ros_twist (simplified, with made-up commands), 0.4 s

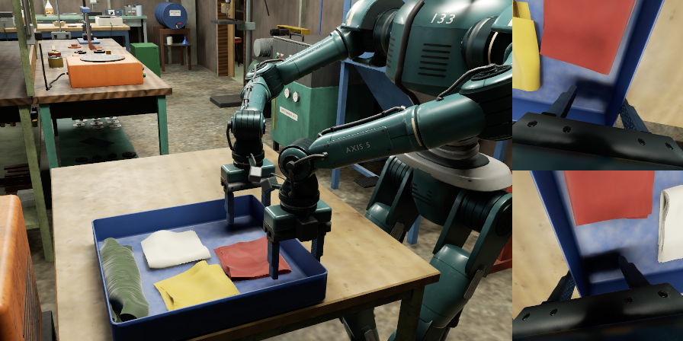R 479 -79 40, -1 0 -100, 100 -5 -1, 73. L 495 150 43, 1 0 -100, -100 8 -1, 73. Base. Camera 891 757 518, -43 -83 -37, -89 45 2

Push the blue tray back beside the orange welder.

right_twist: {linear: {x: 0.066, y: -0.004, z: 0.000}, angular: {x: 0.00, y: 0.00, z: 0.00}}
right_gripper: {position: 0.073}
left_twist: {linear: {x: 0.067, y: -0.006, z: 0.000}, angular: {x: 0.00, y: 0.00, z: 0.00}}
left_gripper: {position: 0.073}
cmd_vel: {linear: {x: 0.000, y: 0.000}, angular: {z: 0.000}}
